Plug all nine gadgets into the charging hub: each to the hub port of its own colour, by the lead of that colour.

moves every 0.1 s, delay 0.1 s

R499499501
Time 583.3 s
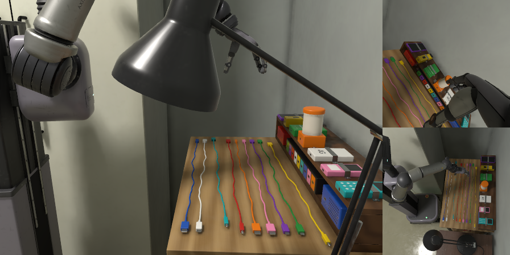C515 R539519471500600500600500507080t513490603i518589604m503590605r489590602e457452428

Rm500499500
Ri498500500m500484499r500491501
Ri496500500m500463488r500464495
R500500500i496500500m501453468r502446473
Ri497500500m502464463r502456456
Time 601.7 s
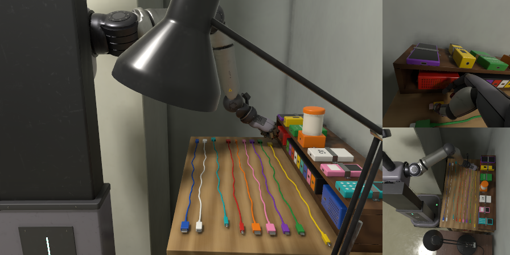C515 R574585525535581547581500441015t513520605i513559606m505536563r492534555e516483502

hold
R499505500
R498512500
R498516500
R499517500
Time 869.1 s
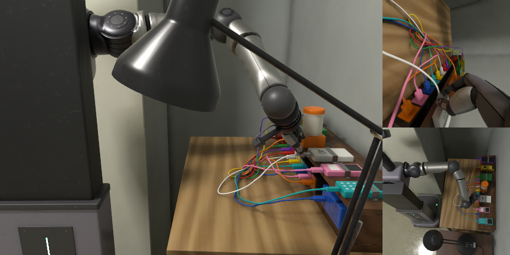C515 R572568438558582499504498600001t514530604i514548605m506537553r491536547e526490471

hold
R503500500501500499500
R504501499507500499500
R505501498512500499500
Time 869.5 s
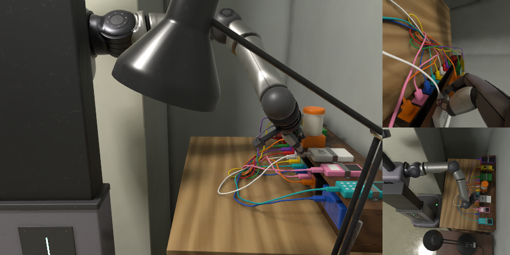C515 R572568437558581500505497600000t513530604i514548605m506537553r491536547e526490470

R506501499505500499500
R507501501494500500500t504533481
R507500503484500500500
R506499504481500500500
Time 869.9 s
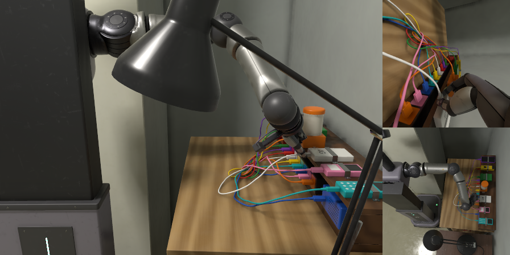C515 R572568437558581504505491600000t512531603i514549605m506537553r491536547e526492468

R506499502491500500500
R505500500503500499500
R503501499508500499500
R501501500
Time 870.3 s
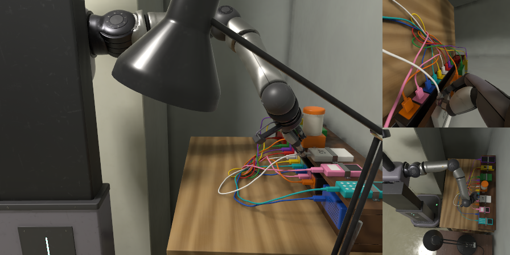C515 R572568438558582495505503600000t514530604i514548605m506537553r491536547e526489472

hold
R501500501
R501500501
hold
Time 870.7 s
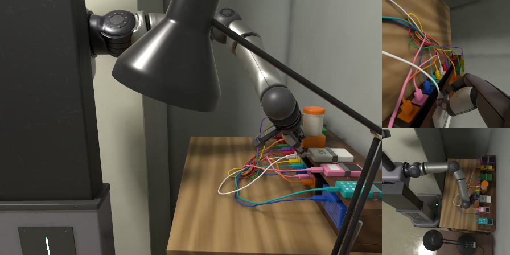C515 R572568438558581499505497600000t513530604i514548605m506537553r491536547e526490471

hold
R500500501t502526488i505472485
Rt500509497i501490496
R499499500t500499500i500501500
R499498500t500498500i500502500
R495490500t500497500i500503500
R489481502500500500500t500497500i500503500
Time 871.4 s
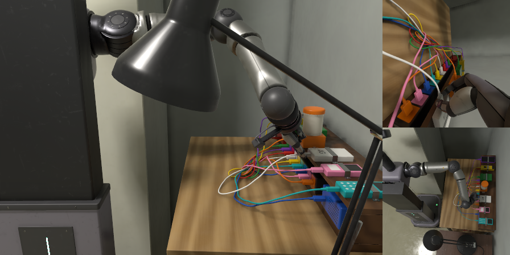C515 R572568438558581499505497600004t513527604i514551605m506537553r491536547e526490471

R480472504501502502500t500493500i500508500m500500502r500499504
R473469508502505505500i500506500m500499506
R465470514504511511500i499504500m500499507r500499505
R459472519505516517500m500499506r500499505e489468531
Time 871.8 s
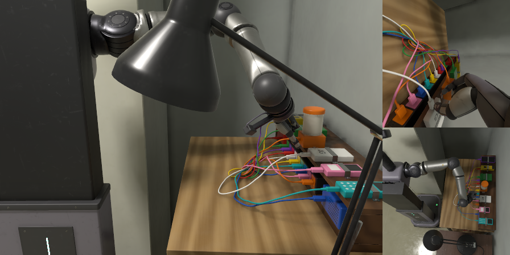C515 R566560439556583498508496600013t513521604i513558605m506537557r491535551e525486475

R454473523506520520500m500500504
R452475525507522522500
R451475525507522522500r500500501
R451476525508523523500
